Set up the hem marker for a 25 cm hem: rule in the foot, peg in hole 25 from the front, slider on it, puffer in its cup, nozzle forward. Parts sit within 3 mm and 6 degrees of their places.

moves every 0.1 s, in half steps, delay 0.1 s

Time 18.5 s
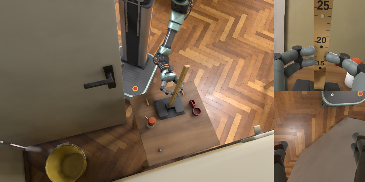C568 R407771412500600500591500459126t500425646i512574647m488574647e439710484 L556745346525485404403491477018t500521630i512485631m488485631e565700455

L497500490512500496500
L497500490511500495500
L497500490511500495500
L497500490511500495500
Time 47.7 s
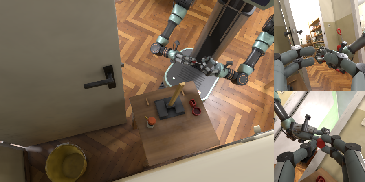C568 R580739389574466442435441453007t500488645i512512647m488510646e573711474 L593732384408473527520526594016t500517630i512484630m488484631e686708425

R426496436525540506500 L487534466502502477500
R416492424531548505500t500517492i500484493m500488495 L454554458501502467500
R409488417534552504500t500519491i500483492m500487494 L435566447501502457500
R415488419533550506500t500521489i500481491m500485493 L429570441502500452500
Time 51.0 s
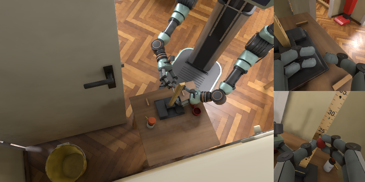C568 R550737355525500403416450479006t500488645i512512647m488510646e578711472 L562774354416550522526502596015t500517630i512484630m488487628e655708395

R506502485496504499500 Lm500483511
R501500488 Lm500482511
R500500490 Lm500482511
R499502487 Lm500481511
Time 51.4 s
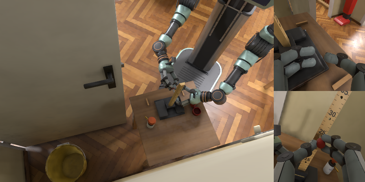C568 R551737352523497403416450482006t500488645i512512647m488510646e579711470 L562774354416550522526502596015t500517630i512484630m488486629e655708395

R501502484
R501502484 Lm500480511
R501502484 Lm500479511
R503500482
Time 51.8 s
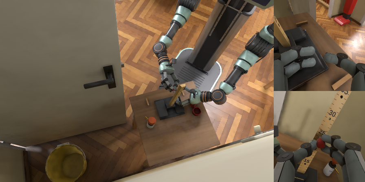C568 R552737350523497403416450482006t500488645i512512646m488510646e579711468 L562774354416550522526502596015t500517630i512484630m488486629e655708395

R501500484 Lm500479511
Lm500479511
hold
hold
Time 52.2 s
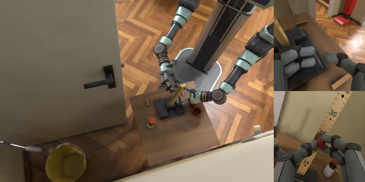C568 R552737349523497403416450482006t500488645i512512646m488510646e579711467 L562774354416550522526502596015t500517630i512484630m488485629e655708395

R499500487 Lm500478511
R501500484
R501502481
R502502480 Lm500478511
R502500480
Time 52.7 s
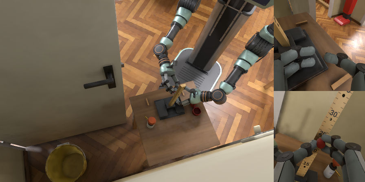C568 R552737347523497403416450482006t500488645i512512646m488510646e579710466 L562774354416550522526502596016t500517630i512484630m488485629e655708395

R501500481
Lm500477511
R499500487
hold
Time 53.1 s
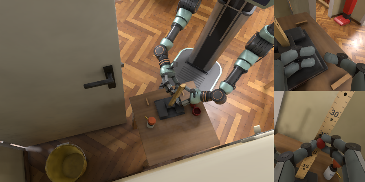C568 R553737346523497403416450482006t500488645i512512646m488510646e579710464 L562774354416550522526502596016t500517630i512484630m488485629e655708395

hold
R499504494 L498502496500500500500
hold
hold
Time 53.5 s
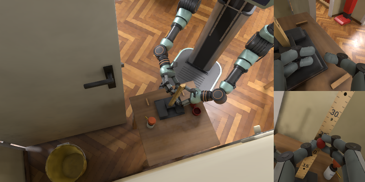C568 R553737346523497403416450482006t500488645i512512646m488510646e579710465 L562773354416550521526503597020t500517630i512484630m488476635e656708396

R499500494 L501510498m500489503
L503510500m500492503
R500500497 L501500498500500500500m500495502
Lm500497501
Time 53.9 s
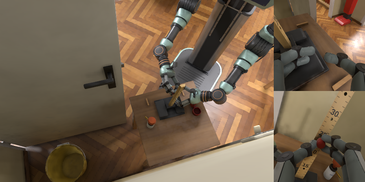C568 R552737346523497403416450482006t500488645i512512646m488510646e579710465 L562773354416550521526503597021t500517630i512484630m488474636e656708396

Lm500500499
Lm500504498
Lm500506497
R502498501 L502498501500500500500m500508497
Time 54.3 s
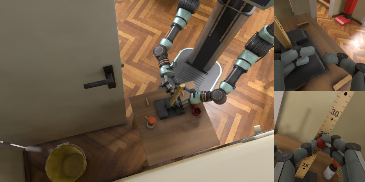C568 R552737346523497403416450481006t500488645i512512646m488510646e579710465 L562773353416550521526503597021t500517630i512484630m488475635e656708396

Lm500508497
Lm500506497
hold
Rt500520490m500485494 Lt500502500i500498500m500500498
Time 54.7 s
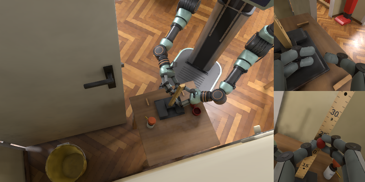C568 R552737346523498403415450481006t500488645i512512647m488510646e579710466 L562773353416550521526503597017t500517630i512484630m488483631e656708397

R502500497t500510496i500490496m500493497 L502510504502500501500t500510500i500490500m500491499
R503500492t500499500i500500501m500500499 L507526507506502499500
R502500490t500498500i500502500m500502500 L507528507
Rt500498500i500503500m500503500 Lm500493502
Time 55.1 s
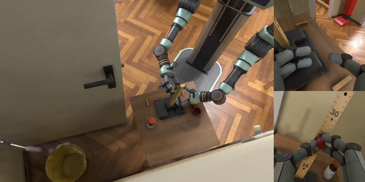C568 R552737346523497403416450482009t500487645i512513647m488511646e579710465 L561774354416549522527502596031t500526630i512476630m488479628e655708395

R501500491t500497499i500503499m500504500 L512524504m500493504
Rt500494500i500506500m500508501 L512524504m500493505
Rt500494500i500505500m500507500 L512524504505500496500m500492506
Ri500503500m500505500
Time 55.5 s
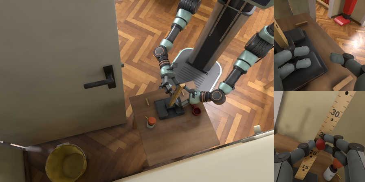C568 R553737345523497403416450482021t500481645i512519647m488518646e579710464 L561774354416549522527503596034t500527630i512474630m488477627e655707395

Rm500502500 Lm500491507
Lm500491507
R500500500 Lm500490508
R499500502 Lm500490508
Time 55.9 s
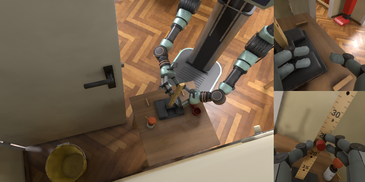C568 R553737345523497403416450482024t500479645i512520647m488520646e579710464 L561774354416549522527502596035t500527630i512474630m488476628e655707395

R497500505 Lm500489508
R497502505 Lm500489508
R497502505 L510520507m500489508
R497500505 L510512507m500488508
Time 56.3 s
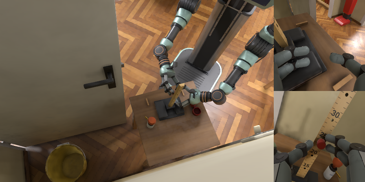C568 R552737346523497403416450482024t500479645i512520647m488520646e579710465 L562774354416549522526503596036t500527630i512474630m488475630e655708395

R494500515 L508494506
R491500533 L505472503
R494500550 L514458490501490506500
R501500562498500496500 L536458476498474513500m500505497
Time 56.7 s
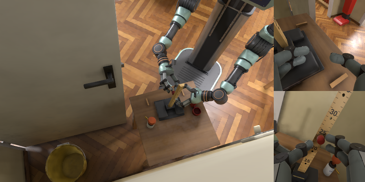C568 R551738352523498403415450481024t500479645i512520647m488520646e579711471 L563769353415549520524501597041t500527630i512474630m488464637e658709399

R519502574497502493500 L571468469497454525500m500509494
R540506586496500492500 L597470463496438534500
R557510596496500492500 L616478464497424532500m500504497
R564514601497500493500 L622484469500418524500m500502499
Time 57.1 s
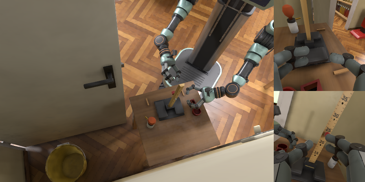C568 R556739367522495403413454482024t500479645i512520647m488520646e583710482 L578763346407534490491505599037t500527630i512474630m488473631e672711409

R562514600499500494500 L623494471505418513500
R558512595499500494500 L621502470508422503500
R546508574499500494500 L608508471510432497500
R529504545 L590508476510446492500
